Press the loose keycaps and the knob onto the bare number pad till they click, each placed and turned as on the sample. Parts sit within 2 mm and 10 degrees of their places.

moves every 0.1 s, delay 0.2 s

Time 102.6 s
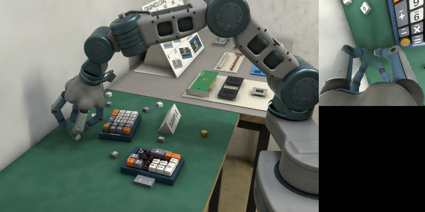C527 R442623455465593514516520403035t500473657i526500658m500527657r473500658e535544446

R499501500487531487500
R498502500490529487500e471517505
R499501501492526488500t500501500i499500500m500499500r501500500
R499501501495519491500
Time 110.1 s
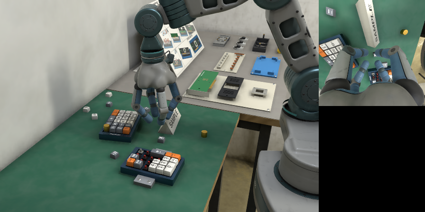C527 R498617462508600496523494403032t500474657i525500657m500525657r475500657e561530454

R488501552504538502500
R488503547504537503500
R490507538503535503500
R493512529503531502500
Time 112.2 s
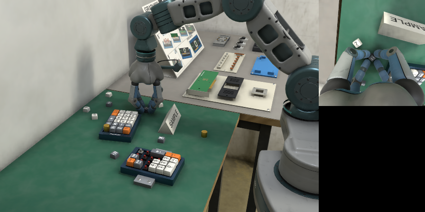C527 R489630497500600500429500429021t500482657i521500657m500521657r481500657e551541469

Rt500504498i496500498m500496498r505500498
Rt500506497i491500496m500491496r510500496
Rt500508496i488500494m500488494r512500494
hold
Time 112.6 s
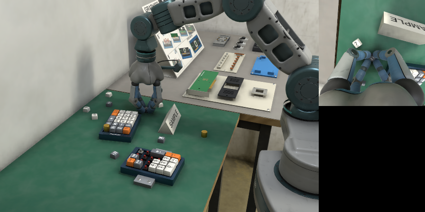C527 R489630497500600500429500429016t500483657i518500657m500518657r483500657e551540469

Ri490500495r510500495
R500498500
R500491498500499500500
R501482495500498500500
R501475485500497500500
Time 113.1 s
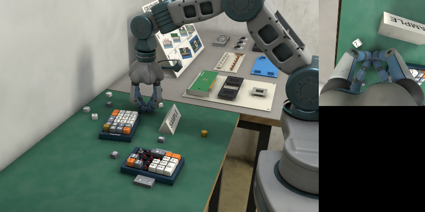C527 R489629497500600500429500429011t500485656i516500656m500516656r485500656e552540469

R501472473500495500500
R502480458500492500500
R502490447500491499500
R502496442500491499500
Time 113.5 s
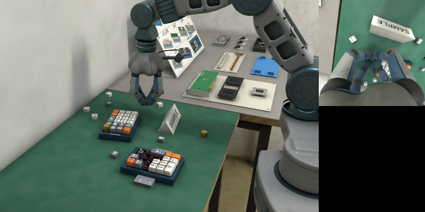C527 R490619488499600500434500425011t500485656i516500656m500516656r485500656e555536465

R502499441499491500500e507494479
R503500442499491500500e506497481
R503500443499491500500e503497482
R502500445499490500500e502497483
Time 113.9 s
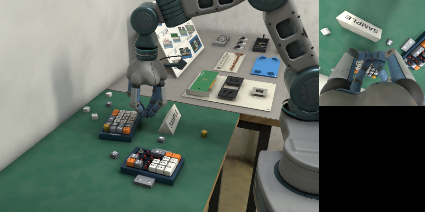C527 R491617463500600500445500417011t500485656i516500656m500516656r485500656e559531455

R502501449500490499500
R502503458500492499500
R501505466499493500500
R501507477499494500500
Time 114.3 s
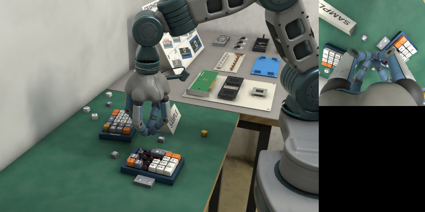C527 R492617440500600501457501410011t500485656i516500656m500516656r485500656e560529447

R501507486499496500500
R500505494
hold
hold
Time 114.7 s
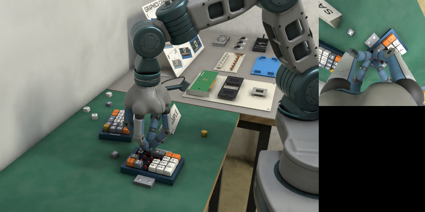C527 R493620431500600500464500407011t500485656i516500656m500516656r485500656e559529444

hold
hold
R501502500t500503499i495500498m500495498r505500498
R501504500t500501500i499500500m500501500r499500500
Rt500498500i502500500m500502500r498500500
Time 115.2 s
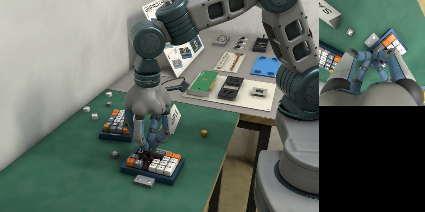C527 R493621431500600500464500407011t500485656i516500656m500516656r485500656e559530444

Rt500496500i504500500m500504500r496500500
hold
R501498500t500499500i500500499m500500499r500500499
R505495498499500496500t500493500i506500500m500506500r493500500
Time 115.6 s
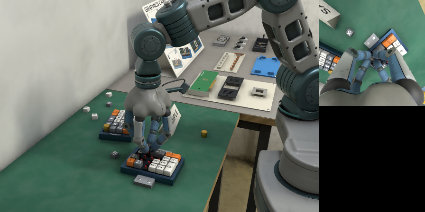C527 R493621431500600500464500407017t500483656i518500657m500519656r482500656e559530444

R509493496497500491500t500493501i507500501m500506501r493500501
R510496496496500489500t500493501
R509500496496500490500m500504501r496500501
R505502498497500494500
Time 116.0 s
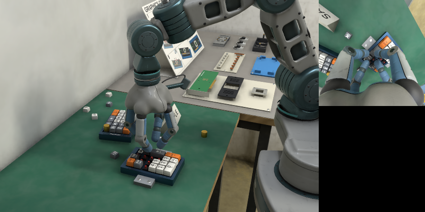C527 R496619430508600497464500407029t500476657i524500657m500524656r476500657e558530445

R501503499i501500500
R500504500
R499505501
R498508501
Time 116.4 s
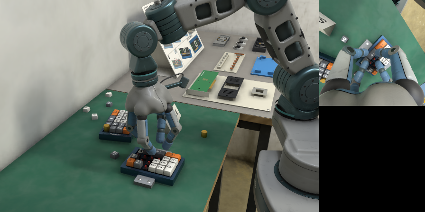C527 R498620429515599494464500407033t500474657i526500657m500526657r474500657e554531446

R498511501500500499500
R499511501r495500503
Rr492500504
Rr489500506
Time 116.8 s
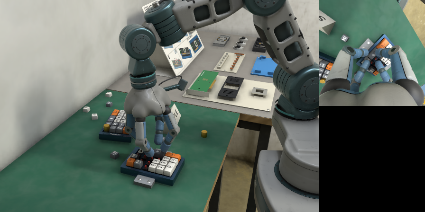C527 R496622430515599494464500407033t500474657i526500657m500527657r480500654e553532446

Rr487500507
R502506500t500501500i499500500r489500506
R499499504500499499500t500504499i495500498m500495498r496500503
R494492509500498499500t500501500i499500500m500499500r493500504
R484488521499496500500t500499500r492500503
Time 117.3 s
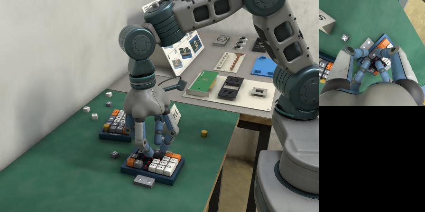C527 R496622430514599494464500407033t500474657i526500657m500527657r481500654e552532446

R475488530499493502500i502500501r496500502
R467494539500490503500r499500501e481512512
R462498544500488504500r501500500e478517514
R460500547501488504500
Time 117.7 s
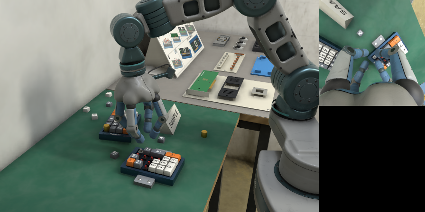C527 R488617440513599494472498404032t500474657i525500657m500525657r473500658e549533449

R461500548501488505500
R460501547501488505500
R460500547501488505500
R463501544501487505500
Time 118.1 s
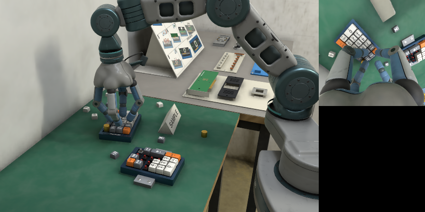C527 R471617460509600496490497401032t500474657i525500657m500525657r474500658e538540455

R466503540502487505500
R472507533502489504500
R478511525502490504500
R486513515502493503500e490515503
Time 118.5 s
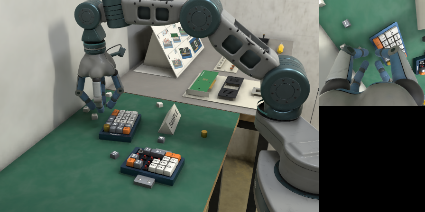C527 R456618479503600498509498400032t500474657i525500657m500525657r474500658e525549462

R493512508501496502500
R497508503501498502500
hold
hold
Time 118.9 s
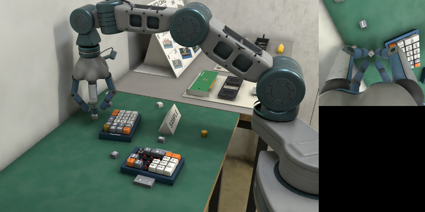C527 R450623485501600499518499402032t500474657i525500657m500525657r474500658e519555465

hold
R499510499500501500500r501500500
R498519499500502500500t500503499i495500498m500496498r506500498
R499517499t500504500i495500500m500496500r505500500
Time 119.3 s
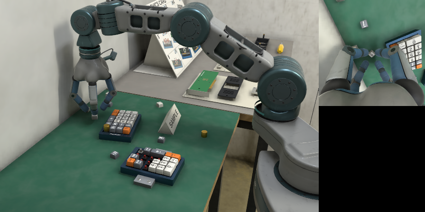C527 R450624485500600500518500402032t500474657i525500657m500525657r474500658e520555465

R500509500t500510500m500491500r505500500
Rt500503501i497500501m500493501r503500501
Rt500504500i496500500m500497500r504500500
Rt500503500i495500500m500497500r505500500
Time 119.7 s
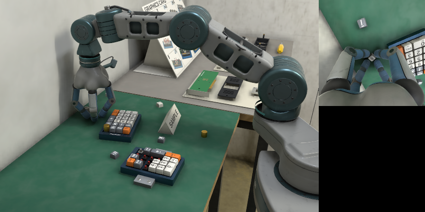C527 R450630485500600500517500401020t500480657i521500657m500520657r479500657e519557465

Rt500503499i497500499m500498499r503500499
Rt500505498i494500497m500492497r507500497
Rt500508496i490500494m500488494r511500494
Ri490500495
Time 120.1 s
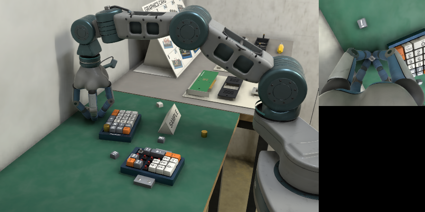C527 R450630485500600500517500401014t500483657i517500657m500517657r483500657e519557465

hold
R500499499
R501491498500503500500i492500496
R503481496500507500500
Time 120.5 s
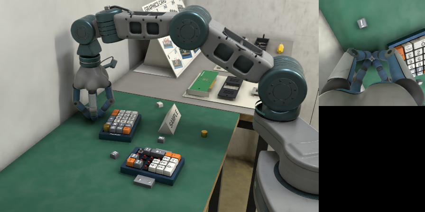C527 R450630485500600500517500401011t500485656i515500656m500515656r485500656e519557465

R510474488500514500500
R517472478500523500500
R527479467500532499500e528479486
R534490459500538499500
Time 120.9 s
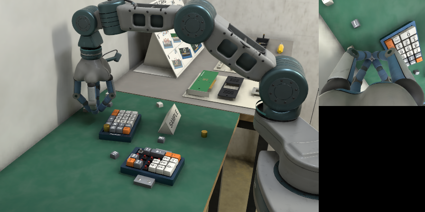C527 R453621481499600500501500400011t500485656i515500656m500515656r485500656e522553464

R537497455499540500500
R538499454499540500500
R538500453499540499500
R538500453499541499500
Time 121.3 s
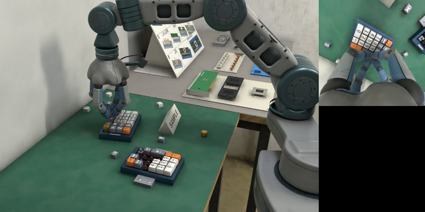C527 R467617463499600501447500415011t500485656i515500656m500515656r485500656e536543456

R537500453499541499500
R537500454499541499500e531488484
R535501457499540499500e529492485
R533501460499540500500e526493486
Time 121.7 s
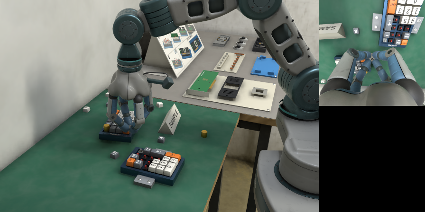C527 R483617443499600501408500461011t500485656i516500656m500515656r485500656e552534448

R527503466499537500500e520494489
R521505473499533499500e513495493
R514507482499524499500e506495497
R509508489499515499500
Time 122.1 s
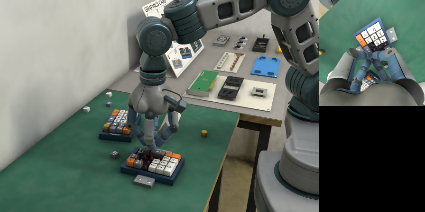C527 R496618427499600501401499517011t500485656i515500656m500515656r485500656e563531442

R504506495499508500500
hold
hold
hold
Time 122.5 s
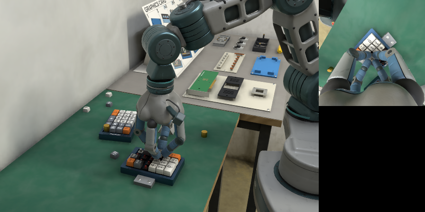C527 R500621423500600500407500536011t500485656i515500656m500515656r485500656e565530441

R500501500t500505498i494500498m500492496r506500497
R501503500t500502499i498500499m500497499r502500499
Rt500499500i501500500m500501500r499500500
Rt500497500i503500500m500503500r497500500
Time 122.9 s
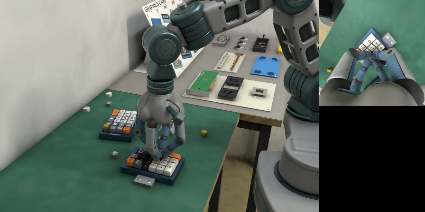C527 R500621423500600500407500536012t500484657i516500656m500515656r485500656e565530441

R500499500t500496500i504500500m500504500r496500500
R501497500500500499500t500500499i500500499m500500499r500500499
R505495498498500495500t500493500i507500500m500507500r493500500
R509493496497500491500i506500501m500507501r493500501
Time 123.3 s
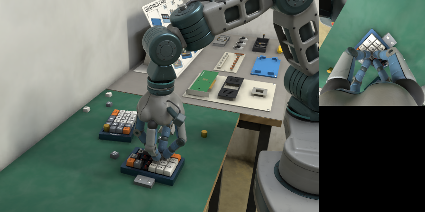C527 R500621423500600500407500536018t500481657i519500656m500518657r482500656e565530441

R510496496496500490500t500493501i507500501m500507501r493500501
R509500496496500490500i504500501m500504501r496500501
R505502499497500493500
R501503500m500502500
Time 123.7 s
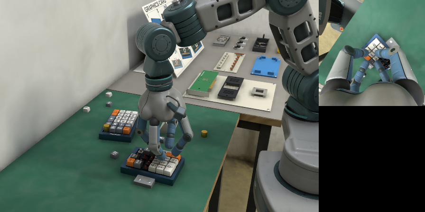C527 R504619422512599495408512536031t500475657i525500657m500525657r475500657e563530442

R500505500r499500500
R499506500t500499500m500501500
R497508501
R497511501
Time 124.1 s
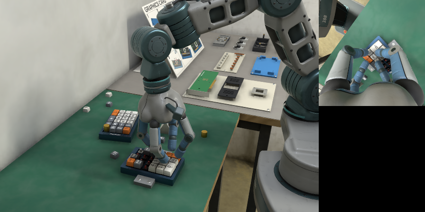C527 R505621421516599494408517536032t500474657i526500657m500525657r474500657e559531443

R499510501m500505503
R501508500m500509504
Rm500510505
Ri501500501m500512506
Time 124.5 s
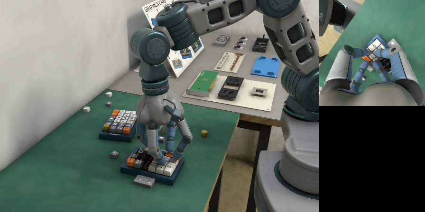C527 R503622422515599494408516536027t500473657i526500657m500520654r474500657e558532443

R501506500m500513507
R503498499i502500501m500515507
R505490498i502500501m500515507
R504491499i501500500m500515505
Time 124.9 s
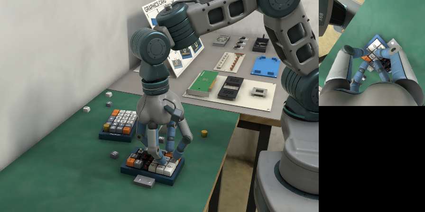C527 R504621422515599494408516536029t500473657i526500657m500521655r474500657e559532443

Rm500503500
Ri499500499m500495497
Ri499500500m500492497
hold
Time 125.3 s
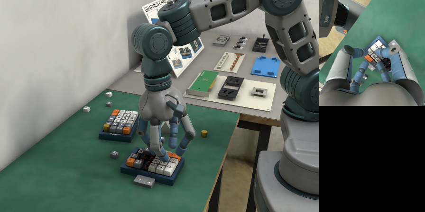C527 R505619421516599494408517536042t500473657i527500657m500534660r474500657e560531443

R499502500m500496499
R499503500
R500504500
R500504500
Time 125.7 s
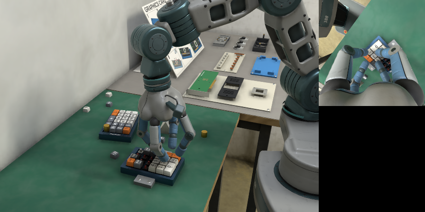C527 R505619421516599494408517536035t500473657i526500657m500527658r474500657e560531443

R499506500
R497509501
R498512501
R500511500m500504502
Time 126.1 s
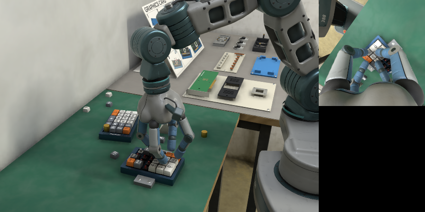C527 R504621422515599494408517536032t500473657i526500658m500524656r474500657e559531443

R501510500m500507503
Rm500508504
Ri501500501m500509505
R501508500m500509504
R501501504t500503499i496500499m500503502r505500498
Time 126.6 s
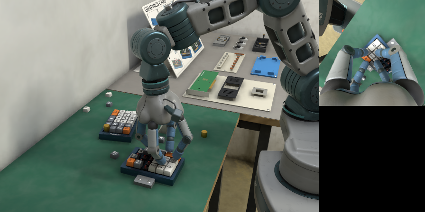C527 R503622422514599493408516536029t500473657i526500657m500521654r474500657e559532443

R501494511501502498500t500506498i492500497m500498500r509500497
R500488526502505500500t500508497i488500495m500494498r512500495
R499487539502507501500m500492497e511499510
R499492551502510501500t500496502i506500503m500505503r494500503e511501513
R498497558503512502500i509500504e508501514
